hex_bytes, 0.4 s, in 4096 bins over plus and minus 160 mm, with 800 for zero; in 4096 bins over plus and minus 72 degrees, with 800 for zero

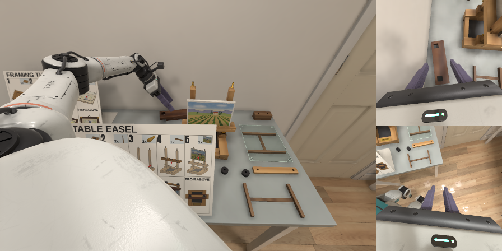R 364 232 -58, 13 94 32, 92 0 -39, 28. L -91 468 664, 50 86 8, 17 0 -99, 72. Base. Head 46 43. Camera 556, 0 68 73, 100 0 0

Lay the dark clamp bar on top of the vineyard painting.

800800800800800800C8E7BD80787C8008008006F6800800800800800
